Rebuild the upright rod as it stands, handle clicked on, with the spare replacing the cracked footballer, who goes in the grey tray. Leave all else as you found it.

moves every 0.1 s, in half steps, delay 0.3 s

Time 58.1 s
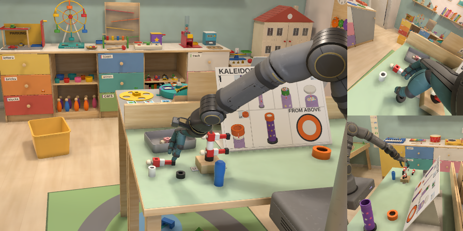C520 R496622497466594494481500598031t513518604i518561605m503562606e573537438

hold
hold
hold
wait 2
R501500504
hold
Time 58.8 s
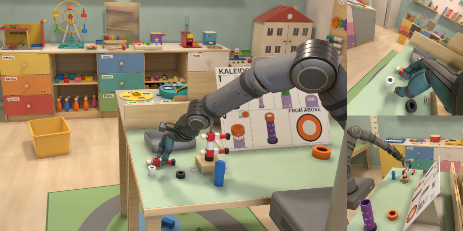C520 R492624498466594494481500598031t513518604i518561605m503562606e569540438

R503500503
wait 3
R480518503
R463534501e465538484
R455548501e458550480
R463548499t500502501i500497500m500496500
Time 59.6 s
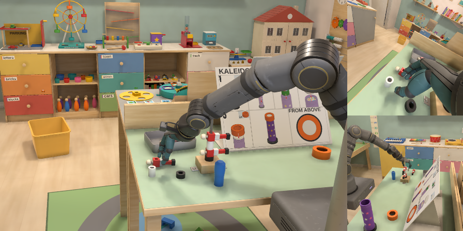C520 R492624498466594494481500598031t513518604i518561605m503562606e569541438

R477538499t500504501i500494500m500494500
R490526500t500505500m500494500
R499516502t500506500i500494500m500494500
Rt500506500i500494500m500494500
Rt500505500i500494500m500494500
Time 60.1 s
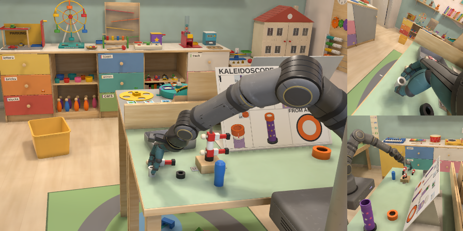C520 R484633497466594494481500598023t513521605i518556606m503556606e562549437

Rt500502499i500498499m500499499
Rt500507497i500497498m500498498
Rt501512496i500495498m500498498
Rt501513497i500493498m501496499
Rt501511497
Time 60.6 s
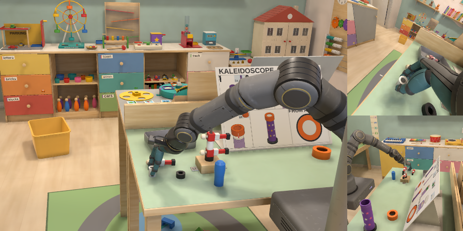C520 R485634497466594494481500598017t513523605i518553605m503553605e561550437

R500488502i499493498
R503462503m500495498
R516430508
R539404515
R559390522
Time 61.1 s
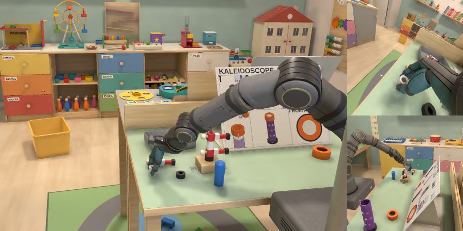C520 R485632497466594494481500598015t513525604i518553605m504553606e562549437

R572386525
R579384528
R581384529
R581386529
R582386531
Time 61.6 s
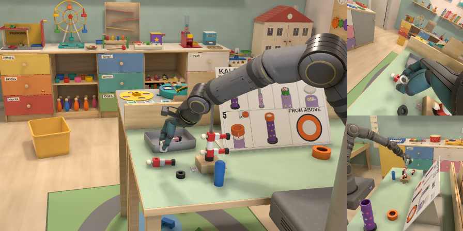C520 R496609501466594494481499598015t513525604i518552605m503553605e577534438

R586390532
R593398535
R596420536498502499500e652480590
R592444537
R572468534
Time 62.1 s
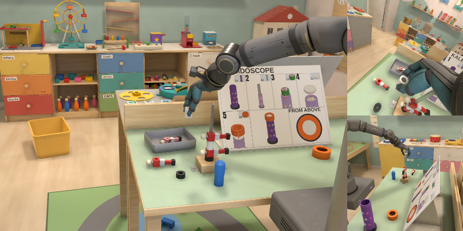C520 R514585506466594494481500598015t513525604i518552605m503553605e601523443

R545486522502500500500
R521502511
hold
hold
hold
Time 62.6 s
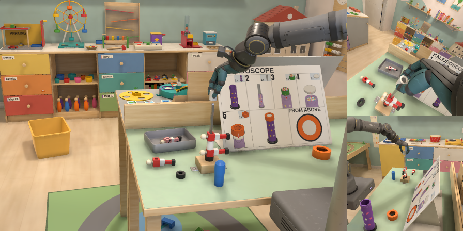C520 R528577511466594494482500598015t513525604i518552605m503553605e621524457

hold
hold
hold
R495504505
hold
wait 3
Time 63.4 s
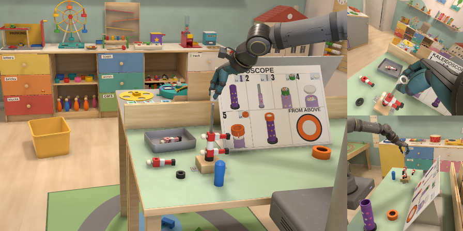C520 R528578511466594494482500598015t513525604i518552605m503553605e621524456

R497512503500500498500
R497520503501500498500
R497528503
R497534505
R497546505
R497562505
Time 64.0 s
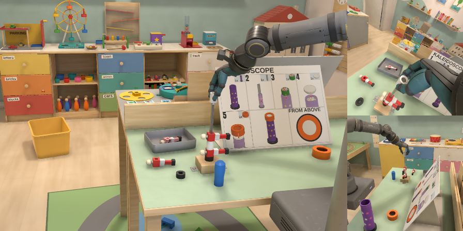C520 R528580511467594494482499598015t513525604i518552605m503553605e620523456

R495582505
R497596505
R497592505
R497576505
R496554509
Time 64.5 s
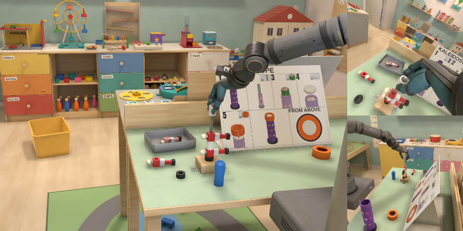C520 R528593511467594495482499598015t513525604i518552605m503553605e612522451

R496536509
Rt500509498
hold
hold
hold
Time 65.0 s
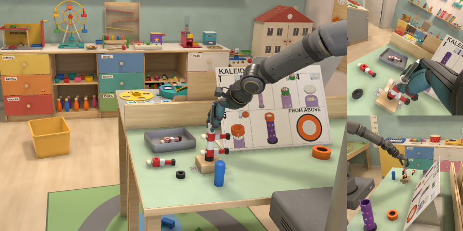C520 R528604511467594495482499598015t513525604i518553605m503553605e602523445

Rt500505499i500496499m500498499
Rt500500499i500500501m500499500
R496504507t500499500i500501500m500501500
Rt500498500i500502500m500502500
R496502507t500498500i500502499m500503500
R498496509t500497500i500503500m500503500
R515484511t500494500i500507500m500507500e564496542
R531470517t500495500i500506500e607500574
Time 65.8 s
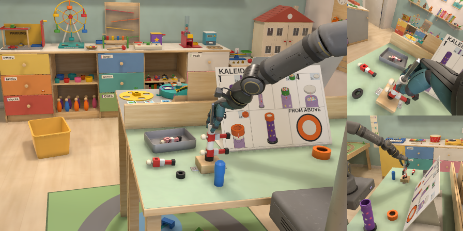C520 R528604511467594495482499598020t513522604i518555606m503555606e602523445

R540460529e617508582
R532458539
R506468550
R481482556498500500500
R459488560499500502500t500501500i500499500m500499500
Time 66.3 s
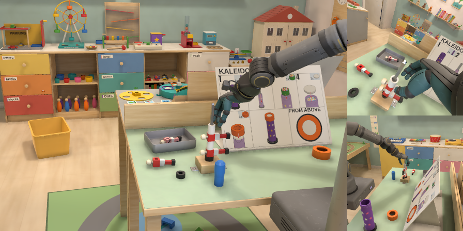C520 R534597513467594494482499598032t513517604i518562606m503562606e619523456

R435492555499500504500e465516556
R414500550e463530583
R393516533501500504500e448540589
R379534511501500504500
R377550487
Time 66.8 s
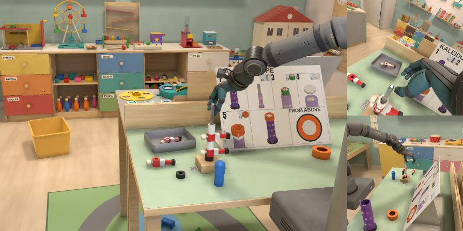C520 R526594524466594493482500598031t513518604i518561606m503561606e614527467

R386568471499500504500
R401586459500500506500
R422602453
R444608456500500506500e439534511
R466604461e453530510
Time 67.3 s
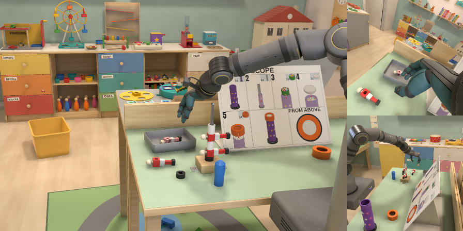C520 R502605522464593493482501598030t513518604i518561606m503561606e598537481

R481584472499500504500
R491556482
R496530493
hold
hold
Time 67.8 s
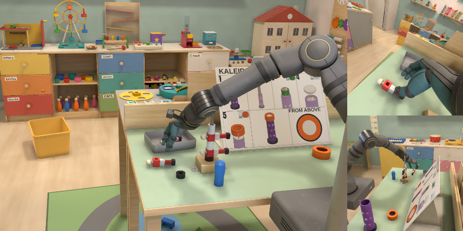C520 R494624514461592493482500598030t513518604i518561606m503561606e587544484

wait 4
R502500501
hold
hold
hold
R482516500500502500500
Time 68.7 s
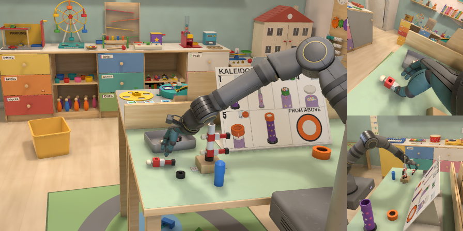C520 R494625514461592493482500598030t513518604i518561606m503561606e587545484

R463532499500504500500
R456544497
R462546497500504500500t500502500i500497500m500497500
R477536498t500504500i500494500m500494500
R490526500
R496514501t500504500i500494500m500494500
